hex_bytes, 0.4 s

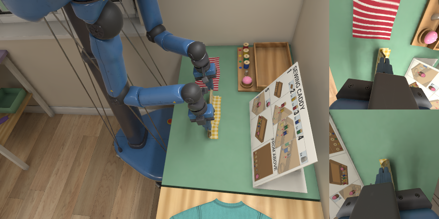R 43 936 603, 24 97 -4, -96 25 15, 2. L 78 936 826, 24 97 -4, 96 -24 -15, 2. Base. Camera 1026, -12 79 60, 99 15 0

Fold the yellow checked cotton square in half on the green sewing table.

7FCABE98D6617FF802FFF8025439909898017FFF0C800800800
